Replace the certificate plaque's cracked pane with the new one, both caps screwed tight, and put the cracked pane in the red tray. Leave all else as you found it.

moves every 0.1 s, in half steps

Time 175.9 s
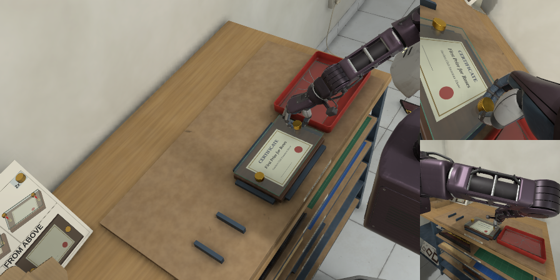C551 R526760461499600500402499517019t512523604i520556605m505555605r492534550l482534545e605680463

Rt501507499m500496499r500501498
Rt501510498i499495499m500494498
R501502498t502516495i499493498m500491497
R502494499r500501499
R502486499t501515496m500492498
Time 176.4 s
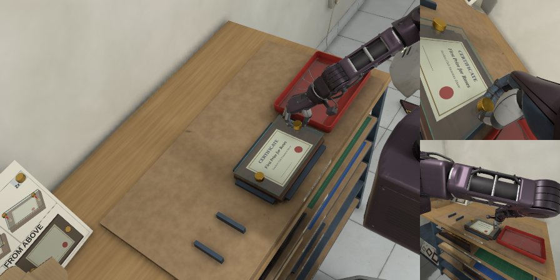C551 R526759461500600500401500517019t513523604i520556605m505555605r492535548l482535544e606680463

R501482498t501513497i499494499l500500499
R499484496t500510498i499495499m500494498r500501499
Rt500507498i500497499m500496498
Rt500505499i500498500m500497499r500500501l500500501
Rt500505499i500499500l501500502
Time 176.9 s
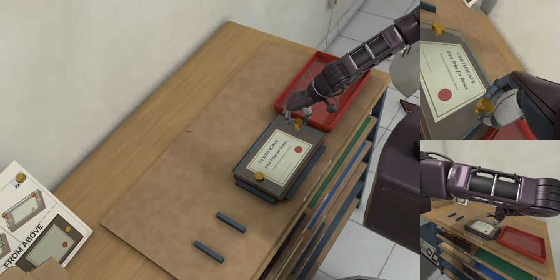C551 R526757461499600500401500517021t513522605i520556605m505555606r492536548l481535543e607679463

Rt500505499r500499502l501499502
Rt500504499m500497499r500499502l501499502
R501508498t500503499m500498499r500499502l500499502
R502516499r500499502l500500502
R501518498i500499500r500499502l500500502
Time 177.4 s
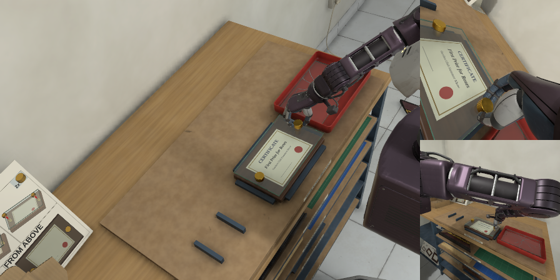C551 R527759461500600500402500517021t513522604i520556605m506555606r492535551l482534546e606680463

R501516498t500506499i499498500m500497499
Rt500509498i499497499m500496498l501500500
Rt501510498i499495499m500495498r500501498l500500498
Rr500500498
Rm500495499
Rr499500498l500501498
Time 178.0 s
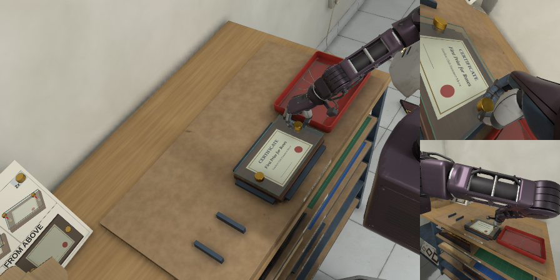C551 R527760461499600500401499517020t513523604i520556606m506555605r492534550l482534545e606681463

R499502496501520498500t500507499i499496499m500496499
R501502496499556498500t500504499i499497499m500497499r500501499l500501499
R501502498500588500500r500501501l500500501
R500502500500608500500t501503499i500498499e459532505
R499500498502602501500r500500502l501499502
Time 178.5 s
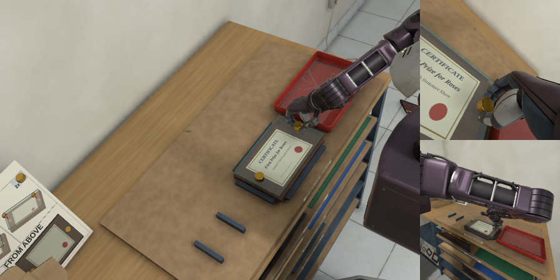C551 R527760461500600499431501572021t512522604i520557605m506555605r492535550l482534545e603686463

R499500498502578501500t501508499i499496499m499495499
R499500498500560500500t502513497i499494499m499493498r500500499l501500500
R499500498500552500500t503517495i499492498m499492497l500501498e453504505
R497502495498550499500t502514496i499494498m500494497l500500498e428468510
R497502495499556498500t501510498i499495499m500495499r500501498l500500498e386420510
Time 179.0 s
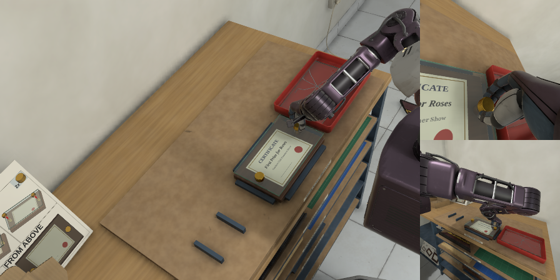C551 R526761460499600499476501597019t512524604i520556605m505555605r492535549l482534544e589687464

R499500498501568498500t501507499i499496499m500496499l500501499e368404501
R499498502503578497500t502508498i499495499m500494498l500501499
R500500500501590498500t503508498m500495498
R502500501499604498500t503507498i499498499m500497499e399456468
R502500501499614498500t503506499i500498500r500500501l500499501e401458461
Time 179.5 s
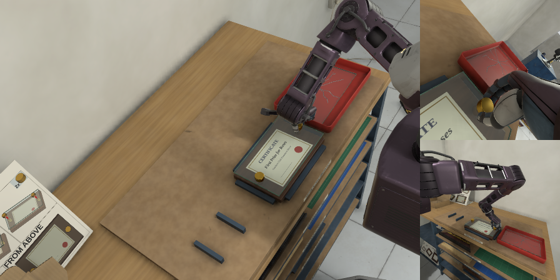C551 R527760461500600500551500586021t513521605i519555605m505553605r492536548l482535543e560671461

R498500499501620498500t501507499m500499500r500499501e430482469
R498500499500620500500t502513497i500497499m500498499e456500479
R500500500500620500500t503512497m500497499
R500500500500618500500t503509498i499498499m500497499r500501499l500501500e494522498
R500500500500618500500t504508499e499522502
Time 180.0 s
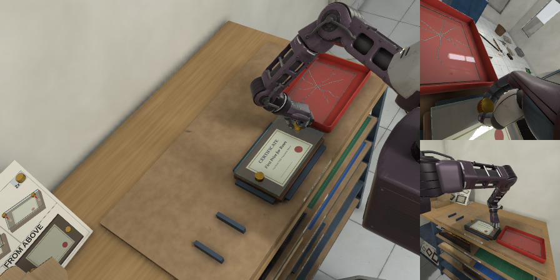C551 R526760460500600500600500498021t511522605i520555605m505554605r492536548l482535544e550670456

R500500500499618502500t504509498e508518507
R500500500499618502500t504511498i500497500m500496499
R500500500499620502500t504510498
R502500501499620502500t504509498
R502500499499620502500t504506499i499497499m500497499
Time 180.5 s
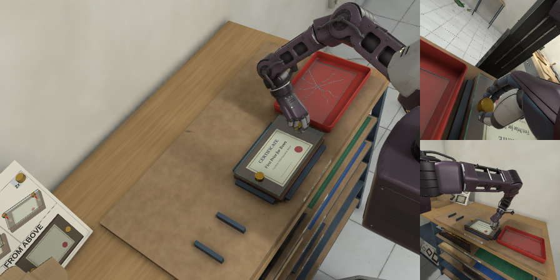C551 R526760460500600500549500413020t512523605i520556605m505555606r492536548l481535544e557675460

R502500499499618502500t503505499i499498499r500499501l501499501e598520529
R502500499499620502500t502504499i500499499m500498499r500499502e621532527
R502500501499620502500t502504499i500499500l501499502e626526518
R502500501499620502500t502506499r500499502
R502500499499620502500t503510498i499496499m500495498e606500502
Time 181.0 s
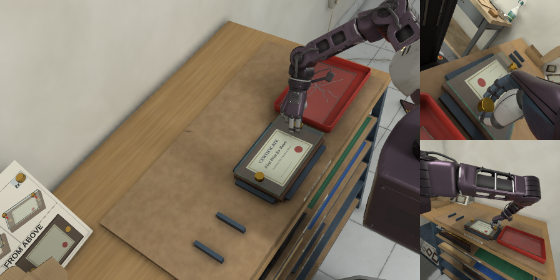C551 R526761461501600500449500414021t512522604i520557605m505556606r492535550l482534546e584679465

R502498499501612502500t503514496i499493498m500492497r500500499l500500499e597500495
R502500499502604501500t503513497
R501498498501588502500t503512497m500493498r500500498l500500498e547478495
R501498498499552504500r499501498l500501498
Rt502511497
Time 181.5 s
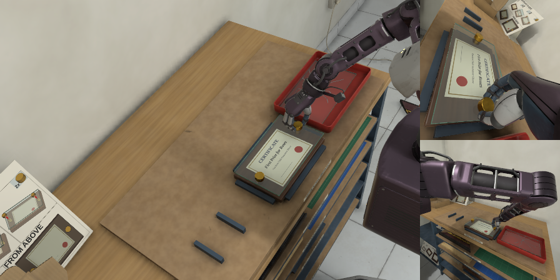C551 R527761461500600499406500467020t513523604i520556605m506555606r492535548l482534544e599676465

R499498498t502510498i499494499m499494498
R499498498502500501500t502509498i499495499r500501499
Rt502508498
Rt502507498i500496499m500496499
Rt501505499i500497499m500497499
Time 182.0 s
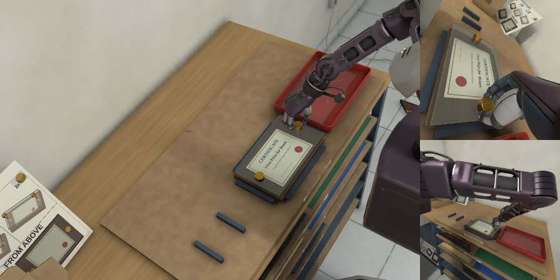C551 R526761461500600500406500467020t513523605i520556605m505555605r491536547l482535543e599675465

R501498498500496500500t500503500i500499500m500499500
R501498498500488500500t499500500i500501500m500501500
R501500498500460500500t500498500i499503500m500503500e499530498
R501500498502426501500t500496500i500504500m500505500
R501500498500402500500t500494500i500506500m500507500r500500501l500499502
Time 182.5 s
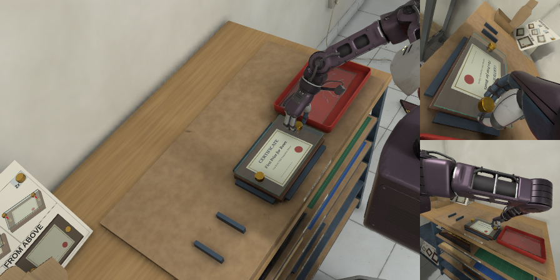C551 R527761461500600500423500436027t513520605i520560605m505559606r491536547l482535543e597680465

R497500497500388500500m500506499r500498505l501498503
R497498497500384500500i500501500m500503500r500499503l500498504
R499498498500384500500t500499500r500498505e401508498
R499500498502384499500i500499500m500499500r500499504l500500502e396496492
R499498498502384499500e394478485
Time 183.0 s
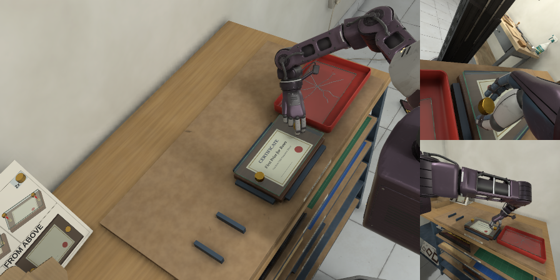C551 R526761460499600499514499401034t513516605i520562605m505563606r492534553l482533547e575684464

R499498498502386499500l501500501e386456477
R500498500502384499500r500500501l500500501e386444469
R501496502502384499500r500500501l500500501e405450468
R504496501502384499500l500500501
R502496501504382501500l501500501
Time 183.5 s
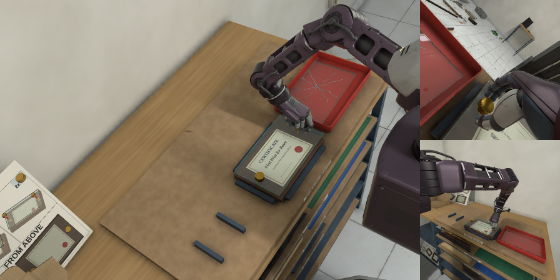C551 R526761460500600499592500460034t513516605i520562605m505563605r492534555l482533549e552673457

R502498501504384501500l501500501e466468482
R500498500502384499500
R501498498502384499500l500500501e490468491
R501498498502384501500e510478503
R502498499500386500500e524484511
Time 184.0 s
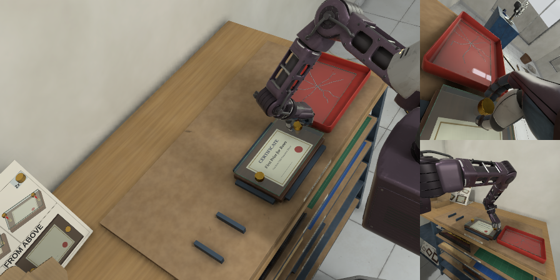C551 R526761461500600500586500550034t513516605i520562605m505563605r492534555l482533550e548666455

R501498498500388500500e540494520
R499498498501388502500e555504527
R499500498501386502500e574512532
R501500498499384502500e592518533
R501500498499386502500e613520533
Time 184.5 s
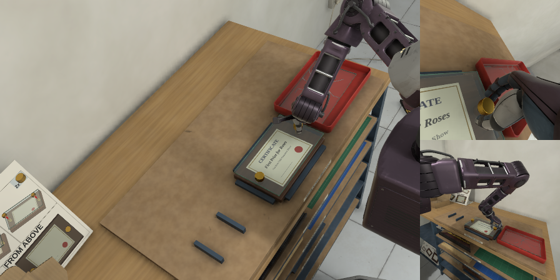C551 R526761461501600499502501600034t513516605i520562605m505563605r492534555l482533550e563667462

R501498498499388502500e632532526
R501500498501386502500e647540516
R502498499501384502500e644538505
R502498501501386502500e621528494
R501498502499392502500e580510490
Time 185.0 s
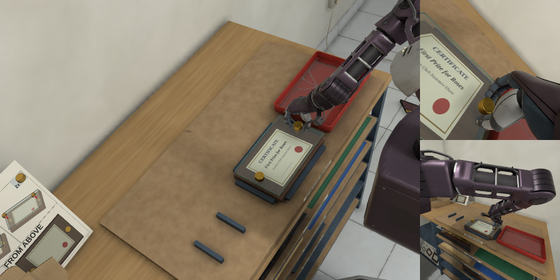C551 R527761460501600500412501547034t513516605i520562605m505563605r492534555l482533550e595674465

R499500502499410502500e545502495
R497496503499450504500
hold
hold
hold
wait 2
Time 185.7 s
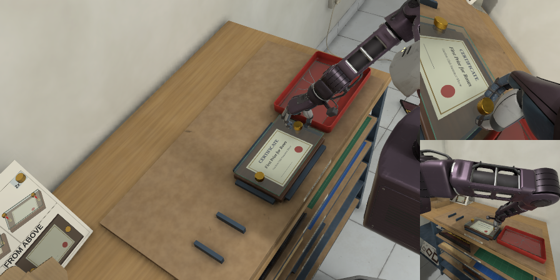C551 R526760461500600500401500517034t513516605i520562605m505563605r492534555l482533550e600674464

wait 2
R498498499t500506500i500495500m501495500
R499496498
R499496498500502500500t500506500i500495500m500495500e511506499
R501498498500504500500t500504499m500498499e511512499
R501500498500510500500t501516495i499493498m499493497r500500499l500500499
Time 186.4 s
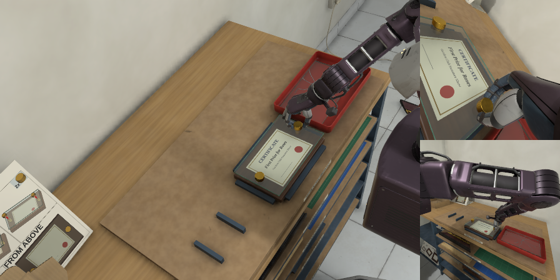C551 R526760461500600499402500518024t513521605i520557605m505558605r492534555l482533550e602675464

R499500498500522500500t503528489i498486496m499488495r500500497l501500498
R497500497501554498500t504533485i498483494m499486494e514542494
R499498498501588498500l501500498
R499498498500608500500t505530486r500500498l500500498
R497498497502612501500t504526490i498486496m501489496r500500498e435528508
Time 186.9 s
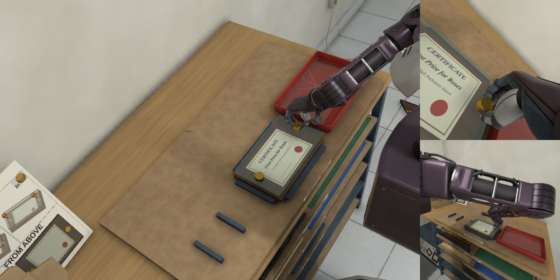C551 R527760461501600499426501568018t511525604i520556605m504555604r492534552l483533547e600684464

R496498499502598501500t504521492i498488496m501491497r500500498l500500498
R497500497500582500500t504515496i498491498m501494499r500500498e423498507
R497502495500572500500t505511497i498494498m500496499r500500498l501501498e394452506
R497502497501580498500t505508498i498496499m500498499r500500498e361416499
R500500500501600496500t505505499i499496499m500498499r500501498l500501498
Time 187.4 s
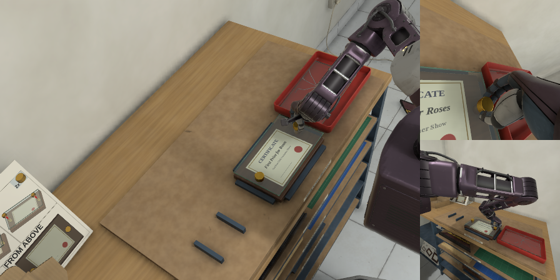C551 R526760460499600499493501600019t512524604i520557605m505556604r492534549l483534545e576678465

R499498502501614496500t504503500i499497500m500499500l500501499e368440467
R499498502501616498500t503509498i499494499m500497500e390450462
R501498502501616498500t503516495i499491497m500494498r499501500e415468464
R499498502501616498500t503517495r499501499e441488472
R499500502501616498500t503514496i499494498m500497499l500501499e463508483
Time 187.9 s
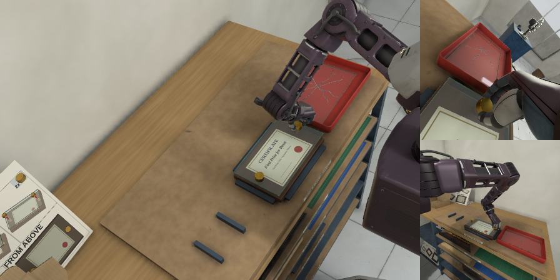C551 R526760460500600500580500560019t512522604i520555605m505554604r491535548l482535544e551668457

R499498502500618500500t504512497i499496499m500499500r500501499e481516492
R501498502500616500500e492516498
R501500502500616500500m500497499
R502500501500616500500
R502500501500616500500e530520517
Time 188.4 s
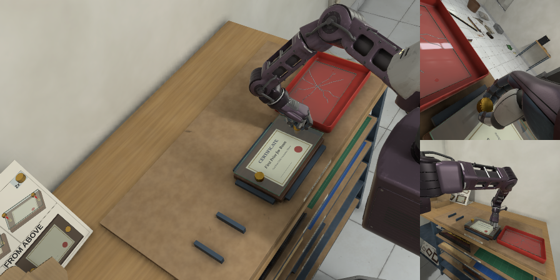C551 R526760460500600500593500463020t512523604i520555605m505555605r491536547l482535543e551673457

R504500501500616500500
R504500501500616500500
R504500501500616500500e579516528
R504500501500618500500e600524529
R504500499500616500500t506512497e614528525
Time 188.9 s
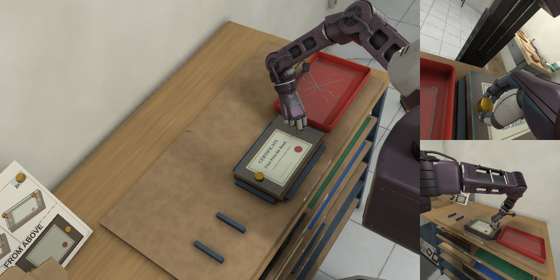C551 R526760461500600500518500402020t512523604i520556605m505555605r491536547l482535543e567677463

R504500499500618500500e620522517
R504498499500618500500t506513497i499494499
R504498499500618500500
R502500499499612502500t504513496i499492498m500495498e595496495
R503500497499604502500t504512497m500495498e579500492
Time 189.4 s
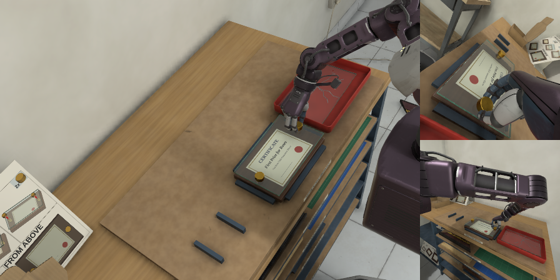C551 R526760461501600500433501426020t514524604i520557606m505555605r491536547l482535543e593678465

R503498497499588502500t503509498i499494499m500497499
R501498496499552502500i499493498
Rt502508498i499494498
Rt502507498i499495498m500498499
Rt502506498
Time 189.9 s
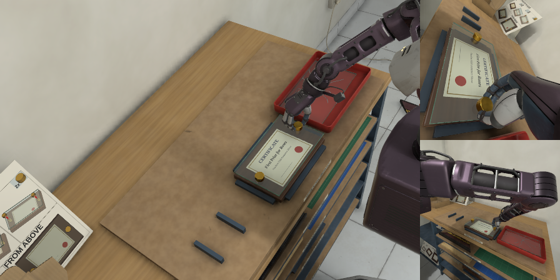C551 R526761461500600500406500467020t514523604i520557605m505555604r491536547l482535543e599676465

Rl500499501
Rt502510498i499494499m500497499
R499498496t503515496i499491498m500494498
R500498494t503519494i499489497m500493497
Rt503518494l500501499
hold
Rt503518494
Rm500494498
Rt503515496i498491498
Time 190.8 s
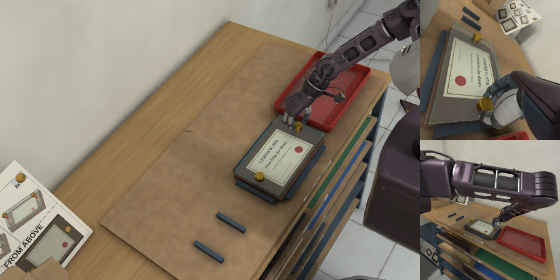C551 R526761461500600500406500467019t513524604i520556605m505554604r491536547l481535543e599676465

R499498496500496500500t501507498i499496499m500498499
R499498496500488500500t500499500i500501500m500501500
R499498496501460498500t500498500i501503500m500503500e501528498
R501498496500426500500t500496500i501505500m500505500
R501498498500400500500t500495500i500505500m500506500r500499502l500500501
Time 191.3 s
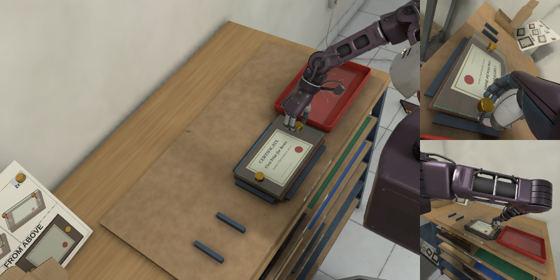C551 R527760461501600500424500435026t513520604i521560605m505558604r491536547l481535543e598680465

R497498497499390502500m500507501r500499503l501498504
R497500497500386500500t500497500m500504501r500497504l501497504
R499500498500384500500m500501501r500499505l500499503e401504496
R499500498502384501500l500500501e394490492
R499498498502384499500r500501503l500500501e387476486
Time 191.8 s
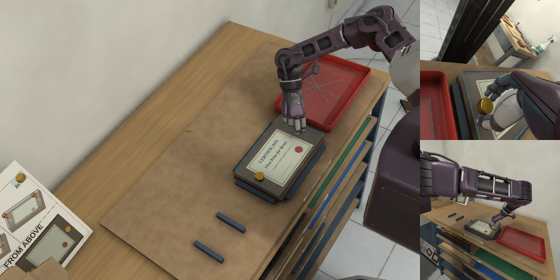C551 R526761460499600499514499401033t513517604i520562605m505562605r492534553l482534547e576683464

R501500498502384499500r500500502l500500501e386456477
R500498500502382499500r500500502e386446469
R501496502504384499500l500500501
R502496501504386499500l501500501e432464470
R504498501502384499500l501500501
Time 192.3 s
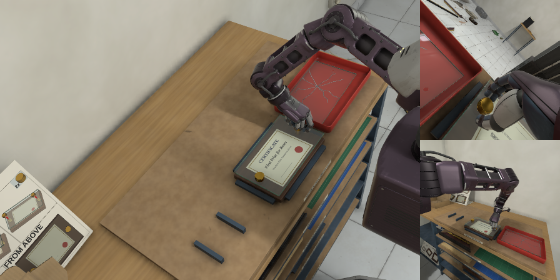C551 R526760460500600499592500460033t513516604i520562605m505562605r492534555l482533548e552673458

R502498501502384499500l500500501
R500500500502384501500l500500501
R500498500502384501500
R501498498502386501500e510480503
R501498496502386501500e526486512
